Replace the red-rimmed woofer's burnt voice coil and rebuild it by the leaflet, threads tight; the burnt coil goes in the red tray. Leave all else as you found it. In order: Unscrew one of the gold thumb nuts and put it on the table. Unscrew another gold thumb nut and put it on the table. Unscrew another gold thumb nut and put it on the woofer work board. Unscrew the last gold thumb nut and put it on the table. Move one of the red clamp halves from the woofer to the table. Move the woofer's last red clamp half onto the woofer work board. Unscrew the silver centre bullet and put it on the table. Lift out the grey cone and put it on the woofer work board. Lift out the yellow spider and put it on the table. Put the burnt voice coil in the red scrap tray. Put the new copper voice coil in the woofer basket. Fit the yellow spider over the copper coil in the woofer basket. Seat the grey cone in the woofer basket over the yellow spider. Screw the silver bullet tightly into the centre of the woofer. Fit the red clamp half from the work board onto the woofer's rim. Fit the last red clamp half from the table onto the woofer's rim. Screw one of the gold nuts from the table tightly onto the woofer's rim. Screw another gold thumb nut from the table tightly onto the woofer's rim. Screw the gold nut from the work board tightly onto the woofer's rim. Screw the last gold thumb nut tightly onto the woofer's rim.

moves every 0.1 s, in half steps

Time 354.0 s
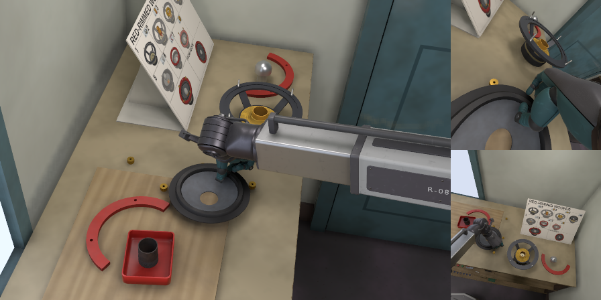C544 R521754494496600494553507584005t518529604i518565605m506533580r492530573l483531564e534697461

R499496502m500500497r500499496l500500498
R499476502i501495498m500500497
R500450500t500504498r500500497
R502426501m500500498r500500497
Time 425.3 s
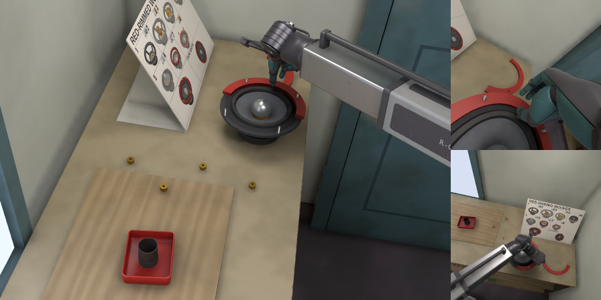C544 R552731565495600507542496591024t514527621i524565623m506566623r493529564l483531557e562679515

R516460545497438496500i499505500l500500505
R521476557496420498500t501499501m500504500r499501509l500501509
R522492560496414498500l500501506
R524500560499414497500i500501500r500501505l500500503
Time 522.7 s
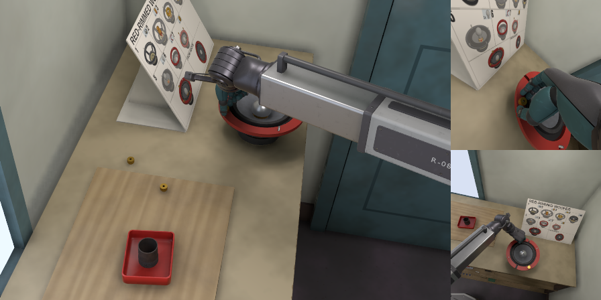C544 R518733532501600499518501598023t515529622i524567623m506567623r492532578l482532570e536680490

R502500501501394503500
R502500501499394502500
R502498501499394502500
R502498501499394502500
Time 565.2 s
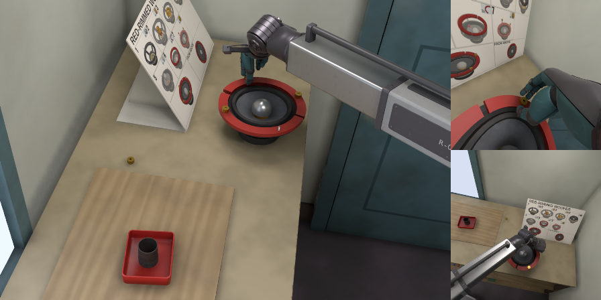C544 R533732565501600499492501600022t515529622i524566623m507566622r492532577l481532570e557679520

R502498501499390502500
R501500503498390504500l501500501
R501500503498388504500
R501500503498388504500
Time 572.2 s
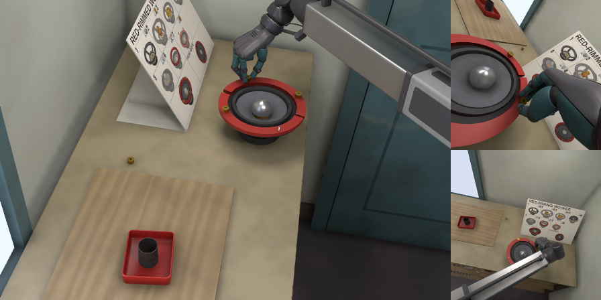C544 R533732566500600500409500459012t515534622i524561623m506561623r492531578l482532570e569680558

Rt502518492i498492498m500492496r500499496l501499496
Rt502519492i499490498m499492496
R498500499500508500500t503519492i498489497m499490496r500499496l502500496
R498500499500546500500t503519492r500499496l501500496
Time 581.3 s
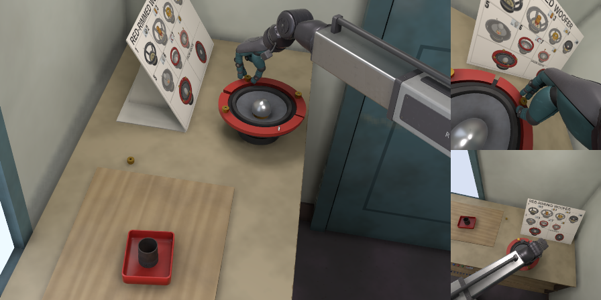C544 R533732565502600500416501555023t515528622i523566623m507566622r491532578l482532570e571679532

R499500502496388503500
R499500502498388504500
R498500504496388503500
R498500504496418503500
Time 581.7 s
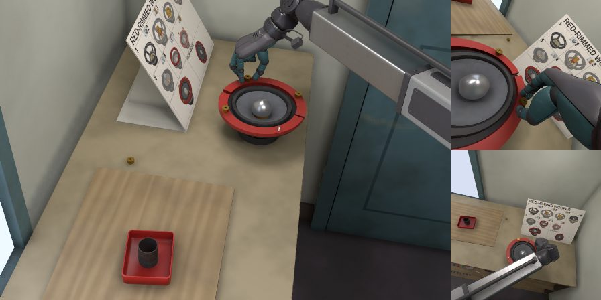C544 R533733565501600501403501475023t515528622i523566623m507566622r491532578l482532571e570680553

R499500502497462501500
hold
hold
Ri500499500
Rt500504500i500494499m499497500
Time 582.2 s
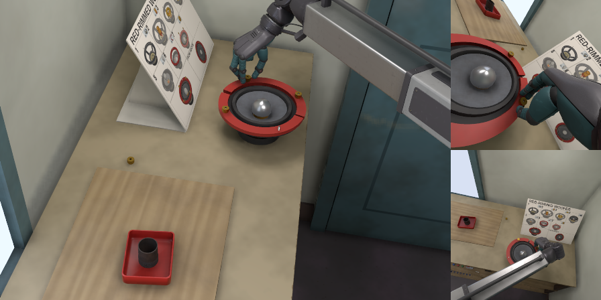C544 R533733566500600500409500459023t515528622i523566623m507566622r491532578l482532571e569680558

Rt500505500i500493499m499496500
Rt500505500
Rt500505500m500496501
Rt500502499i500501500m501500500
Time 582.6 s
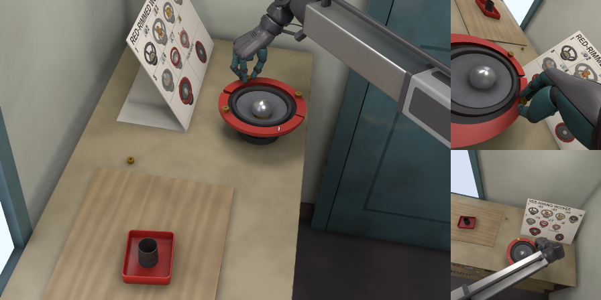C544 R533733566500600500409500459013t515533622i524560622m506562623r491532578l482532571e569680558

Rt501508497i499497500m500497499r500499497l501500498
Rt501509496m500497498r500499496l502499496
Ri499496499
R498500499500528500500t501509497i499495499m500496498r500499496l502499496
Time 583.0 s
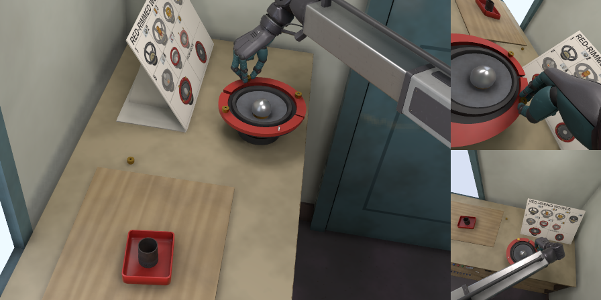C544 R533733566500600500408500462011t515535621i523560622m506561622r492531575l483531567e569680558

R498500499500574500500t501511496i499494499r500499496l502499496
R498498499501602498500t501513495i499493498m500496498r500499496
R498498499503610499500t502515494i499492498m499495498r500499496l501499496
R498500499504610500500t502517493i499492498m499494497r500499496l500499496
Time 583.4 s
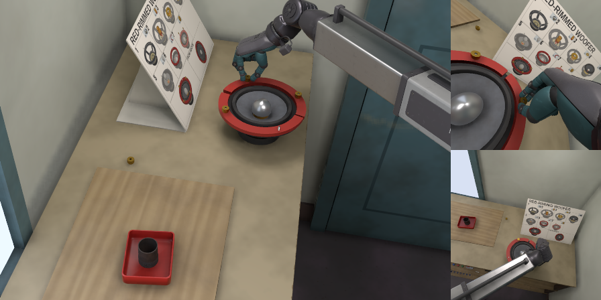C544 R533733566501600499406501535009t515535621i523560622m506560622r492529571l484530562e573680541

R498500499504610500500t503519492i498491497m499493497r500499496l500500497
R498498499503610499500m500493497r500499496l500500498
R498498499503608499500t503520492i498489497m500491497r500499496l500501498
R497498501504608500500r500500496
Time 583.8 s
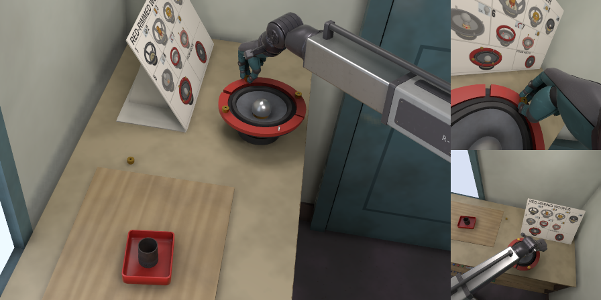C544 R533733565500600498460501592008t515536621i523560622m506560622r492528567l483530558e565680523

R497498501504610497500
R497500501504612497500
R499500502504612497500t502518493r500500497l501501499
R499500502502614496500t502516493i498491497m500493497
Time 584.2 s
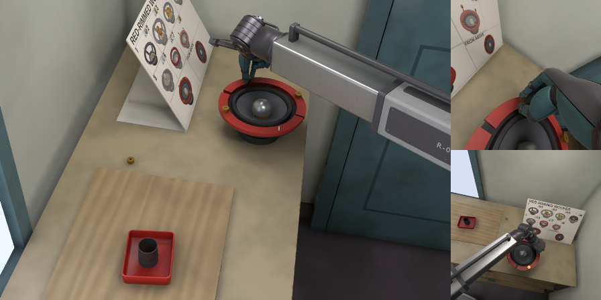C544 R533733565499600500531501595008t515536621i524559622m506559622r492529566l483531557e545680519

R499500502502612496500t501515494i498492498m500494498
R499500502502586496500t501508497i499496499m500497499r500500499l500500501
R498500499499544497500t500501500i501500500m499500500r500500501
R500500500t501500500i500501500m500500499
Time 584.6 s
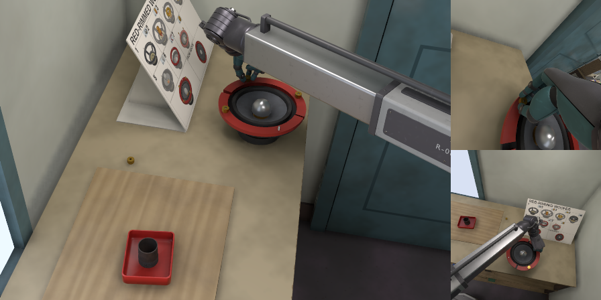C544 R533733565499600500580500560010t514535622i524560622m505560623r492528565l483531557e531681527

Rt501499500m500500499
Ri499501500m500501499
Rt500499499i500501500m500501500
Rt500496499i500505500m500505500r500500501
Rt500494500i500507500m501506501r500500504l500500506
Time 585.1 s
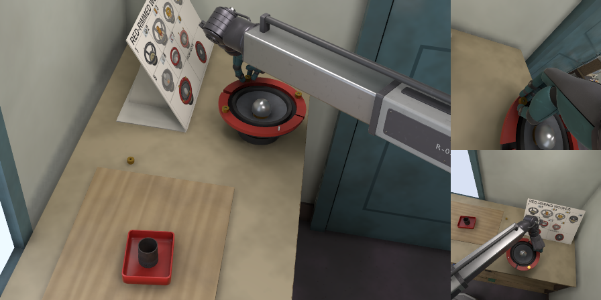C544 R533733565500600500580500560017t515531621i524563623m506563622r492528566l483531557e530681528

Rt500496501m501505501r500499505l500499507
Ri500503500m501502501r499502508l499500506
R500498500500474500500r499502506l500500506
R500498500500430500500i500499500r499502505l500500505
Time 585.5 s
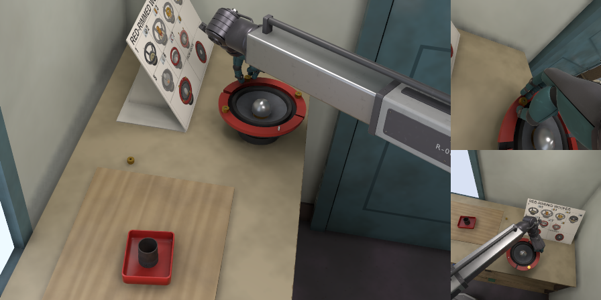C544 R532733566500600500570500571024t515528622i523567623m507567623r492530575l482531565e532681526

R501498498500400500500r500502504l500502506
R501498498500392500500l500501503
R503498499499388502500l500501502
R503500499499388502500l500501502
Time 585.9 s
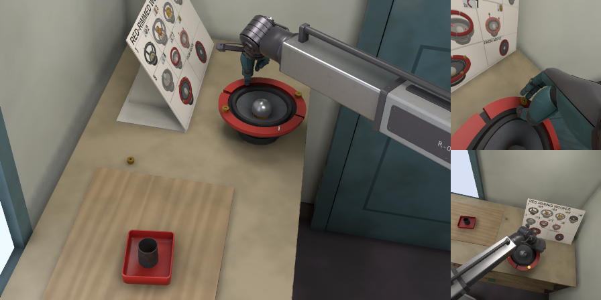C544 R533733565501600499496501600023t515528622i523567623m507567623r492532578l482532569e551680519

R503500499499388502500
R502498501499394502500
R501498503498392504500
R501498503498390504500
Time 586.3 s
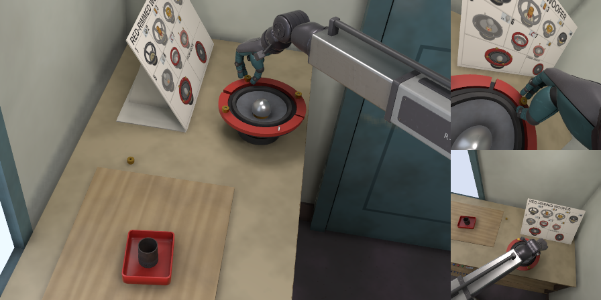C544 R533733565502600499432502573023t515528622i523567623m507567623r492532578l482532570e568679527

R501498503498390504500
R499500502498388504500
R498502504496388503500
R498502504496388503500
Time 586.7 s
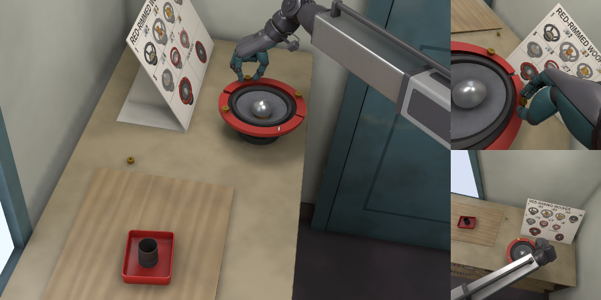C544 R533733566501600501401501490023t515528622i523567623m507567623r492532578l482532570e572680547

R499500502496408503500
R499498502497452501500
hold
hold
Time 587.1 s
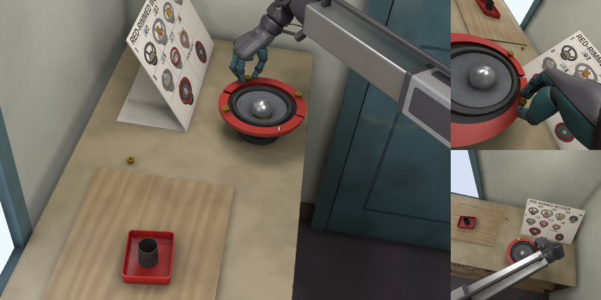C544 R533733566500600500409500459023t515528622i523567623m507567623r492532578l482532570e569680558

Rt500502500i500501501m500498500
Rt500505500i500497501m500494500
Ri500496500
Rt500505500i500492499m500494500
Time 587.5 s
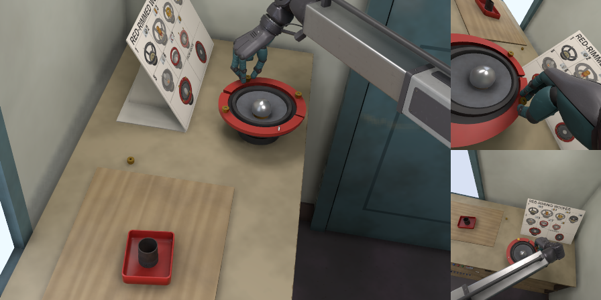C544 R533733566500600500409500459015t515532622i523564623m507562623r492532578l482532570e569680558

Rt500502499i500497499m500498499
Rt501509497i499495499m499495498r500499498l500500499
Rt502516493i499493498m499492496r500499496l501499496
Rt502519493i499491498m499491496
R500500500500504500500t502519493i499491498m500490496r500499496l502499496
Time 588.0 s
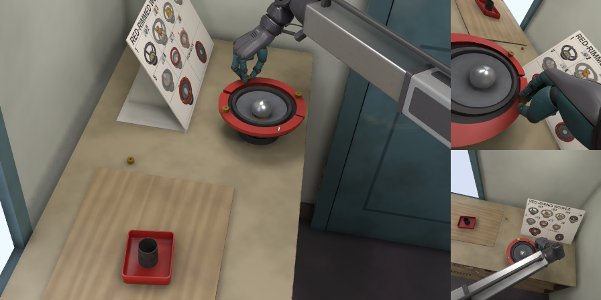C544 R533733566500600500409500460010t515535621i524560622m506560622r492531575l483531566e569680558

R498500499500542500500t502518493r500499496l502500496
R499500497500584500500r500499496l501500496
R499498497502604501500r500499496l501499496
R499500497503610499500r500499496l500499496
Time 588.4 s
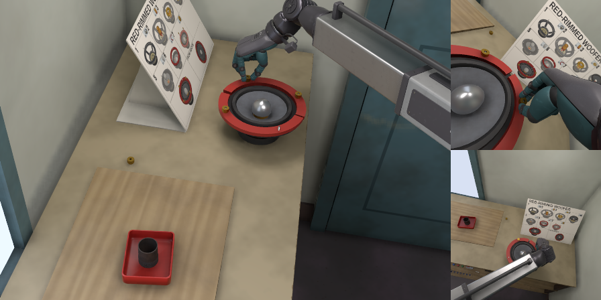C544 R533733566501600499402501520009t513535621i524558622m507560623r492530571l484531562e573680545

R499500497503612499500t504516494i499495499m499491496r500499496l500500496
R498500499503612499500t505513495i499496499m499493497r500499496l500500497
R498500499503608499500t505512496i499497499r500499496
R498500499503608499500t505510496r500500496l500500498
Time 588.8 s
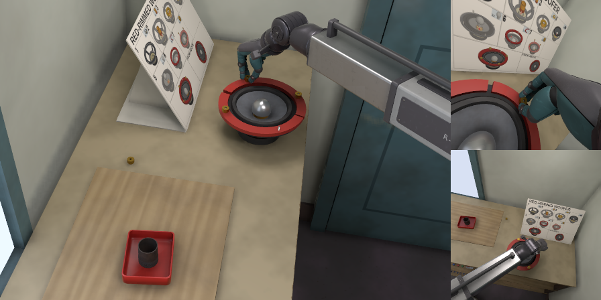C544 R533733565500600498440501580009t513535621i524559622m506560623r492528567l483531558e567680525

R498500499504608497500t504509497
R497500501504610497500t504510496r500500497
R497500501504610497500t504512496i498494499m500492497r500500497
R497500501504612497500t504513495
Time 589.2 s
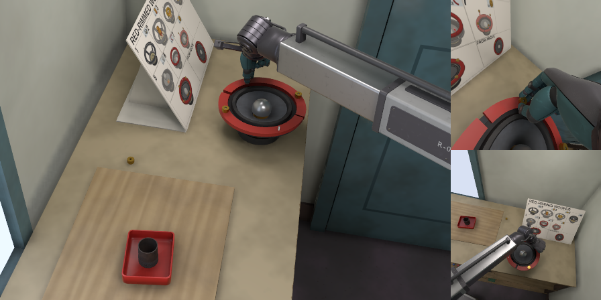C544 R533733565499600499527501596009t514535621i524559622m506560623r492528564l483531556e549680519

R499500502502612496500t504514494i498493498m499492496l501500501
R497500501502610496500t503513496i499494499m499493497r500500499l500500501
R497500501500574496500t501505499i500498500m500497499
R499498502499530497500t500499500i501500500m501501500r500500501l499500500
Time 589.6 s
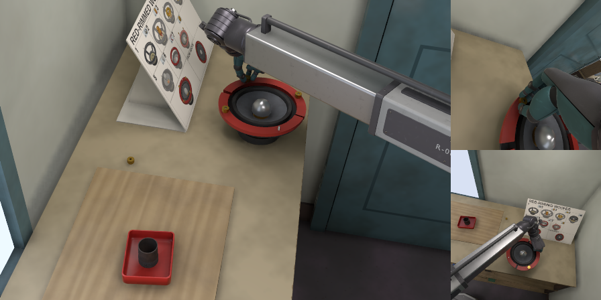C544 R533733565500600500578500562009t514535621i524559622m506560623r492528564l483531556e531681527

R500498500i500501500r500500501l501500500
Rt501499500m500501500r499500500l501500500
Ri499502501m500501500r500500499
Rt500498500i499503501m500502500r500500499
Rt500495500i500507501m500506500r500500503l500500502
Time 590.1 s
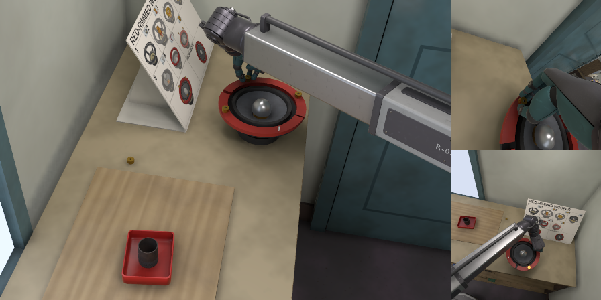C544 R533733565500600500580500560014t514533622i523562623m506562623r492528564l483531556e530681527

Ri500506500r500499505l500500508
Rt501497500i500503500m500503500r499502509l500500507
Rr499501506l500501510
Rr499501504
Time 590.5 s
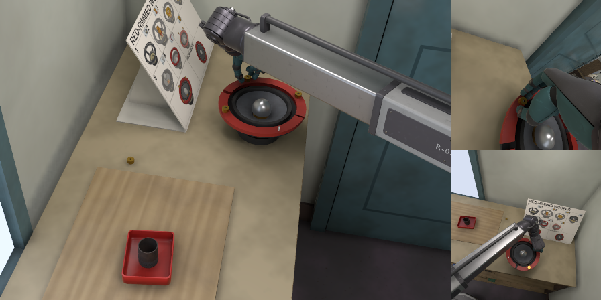C544 R533733565500600500580500561023t515529622i523567623m506567623r492529572l483531564e530681527

R500500500500498500500r500501503l500501505
R500500500500464500500r500501503l500502504
R500500500498420499500l500501502
R503498499498396499500r500501502l500501502
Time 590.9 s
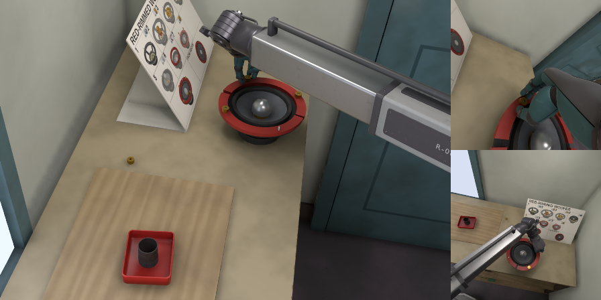C544 R533733565501600499559500581023t515528622i523566623m507567623r492530577l482532569e536680523

R503498499499390502500l500500502
R501500498499388502500
R501500498499388502500
R502498501500390504500
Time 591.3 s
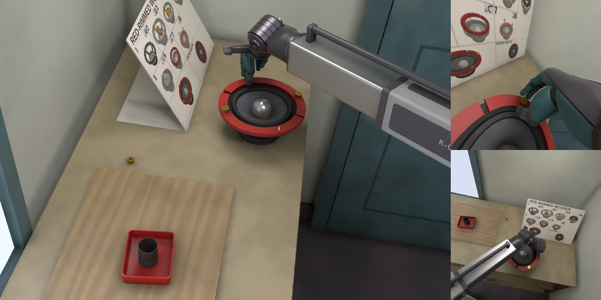C544 R533733565502600499479502598023t515528622i523566623m507567623r492531578l482532570e557680520

R502498501500394504500
R502498501499392502500
R501498503498390504500
R500500504498388504500
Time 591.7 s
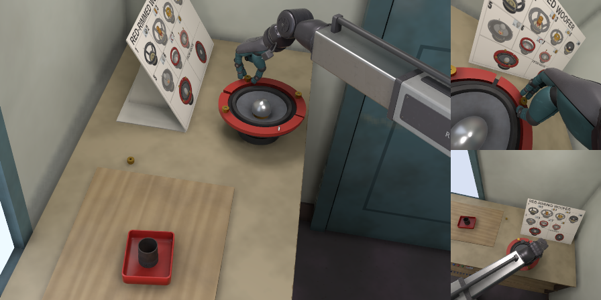C544 R533732565502600500415502553023t515528622i523566623m507567623r492531578l482532570e571679532

R500502504496388503500
R499502502496388503500
R499500502496388503500
R501498503496422503500
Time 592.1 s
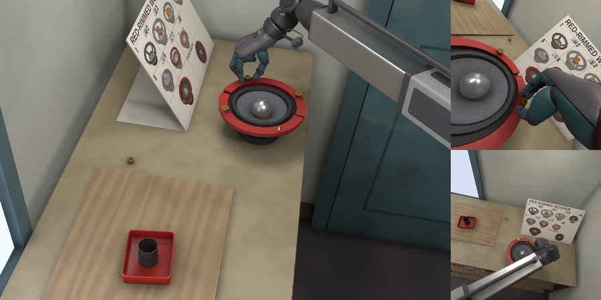C544 R533733565501600501404501473023t515528622i523566623m507567623r492531578l482532570e570680554

R498498504497468501500
hold
R498500499498498499500
hold
